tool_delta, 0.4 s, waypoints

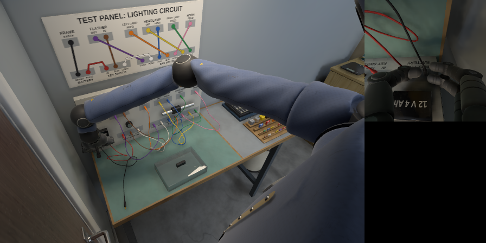R -414 841 713, -20 85 49, -93 -1 -37, 14, tips 0 -19 159, 15 18 160, -15 16 160. Base. Camera 912, 2 68 74, 100 -3 0

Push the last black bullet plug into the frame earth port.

R501499496500500500501t500500499i500500500m500501500 B500500500
